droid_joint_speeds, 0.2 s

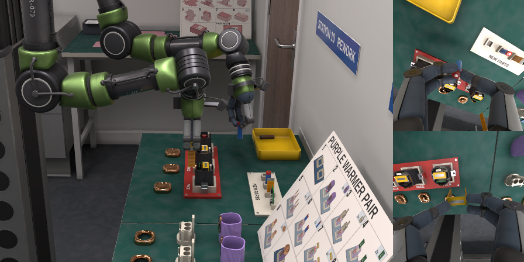R joints 2 -9 114 43 -102 98, 398 -155 155, 0 4 -100, 1 -100 -4, 26, tips 0 -22 130, 12 21 131, -12 21 131. L joints -18 10 89 30 -74 127, 534 23 134, 0 3 -100, 36 -93 -3, 3, tips 0 10 129, 12 -9 131, -12 -10 131. Torso joints 741. Base. Camera 410 -1378 706, 0 92 -39, 100 1 1

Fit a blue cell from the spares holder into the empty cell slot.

[0.00, 0.00, 0.00, 0.00, 0.00, 0.00, 0.91, 0.000, 0.000, 0.000, 0.000, 0.000, 0.000, 0.000, 0.000, 0.000, 0.34, -0.42, 0.50, 0.31, -0.59, -0.74, 1.00, 0.000, 0.000, 0.000, 0.000, 0.000, 0.000, 0.000, 0.000, 0.000, 0.000, 0.000, 0.000, 0.00]
